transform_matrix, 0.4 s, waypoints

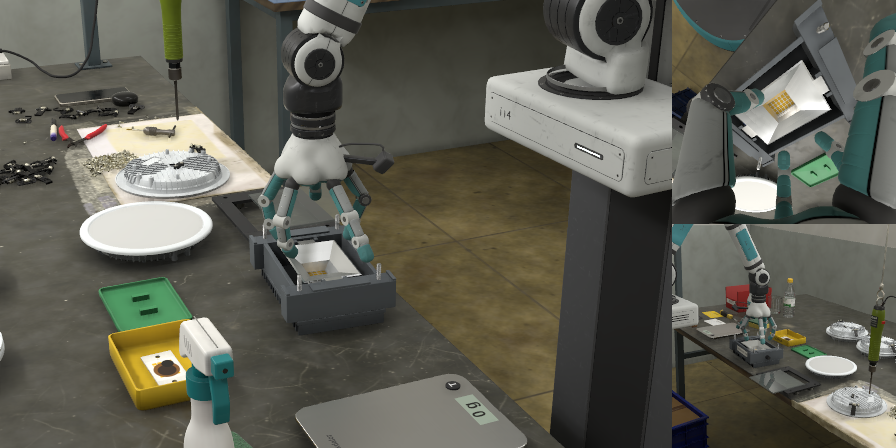R 456 -80 97, 0 0 -100, 99 -16 0, 84, tips 0 -50 146, 113 -37 129, 30 41 146, -29 40 146, -112 -36 129. Camera 1080 1187 716, -42 -82 -39, -89 46 0
matrix: 0.164 0.987 -0.001 0.456 0.987 -0.164 0.000 -0.080 -0.001 -0.001 -1.000 0.097; gripper: 0.084; thumb: 0.000 -0.050 0.146; index: 0.113 -0.037 0.129; middle: 0.030 0.041 0.146; ring: -0.029 0.040 0.146; little: -0.112 -0.036 0.129

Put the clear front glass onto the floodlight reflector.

matrix: 0.164 0.986 -0.001 0.455 0.986 -0.164 0.000 -0.082 -0.001 -0.001 -1.000 0.106; gripper: 0.102; thumb: 0.000 -0.060 0.146; index: 0.112 -0.036 0.130; middle: 0.035 0.049 0.146; ring: -0.036 0.048 0.146
